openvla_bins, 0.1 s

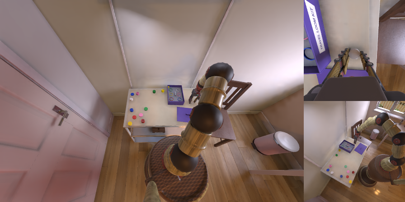R 439 3 1098, 0 56 83, 100 3 -2, 38. Base. Camera 951, 0 -56 -83

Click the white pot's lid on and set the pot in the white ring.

126 121 118 128 128 128 0 128 128 128
